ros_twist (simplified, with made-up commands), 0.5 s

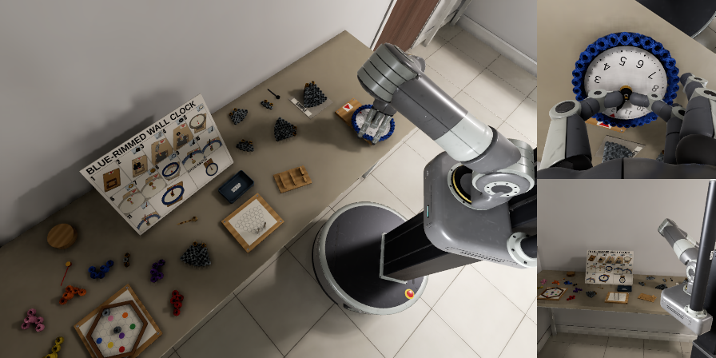R 263 -367 56, 1 2 -100, 23 97 2, 10, tips 0 -18 157, 30 96 176, 0 15 159, -30 96 175. Base. Camera 601 480 1049, 2 -43 -90, -97 -21 8

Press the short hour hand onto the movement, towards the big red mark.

twist: {linear: {x: -0.001, y: 0.000, z: 0.022}, angular: {x: 0.00, y: 0.00, z: 0.00}}
gripper: {position: 0.000}
thumb: {thumb_x: 0.000, thumb_y: -0.011, thumb_z: 0.006}
index: {index_x: 0.000, index_y: 0.000, index_z: 0.000}
middle: {middle_x: 0.000, middle_y: 0.015, middle_z: 0.010}
ring: {ring_x: 0.000, ring_y: 0.000, ring_z: 0.000}
cmd_vel: {linear: {x: 0.000, y: 0.000}, angular: {z: 0.000}}
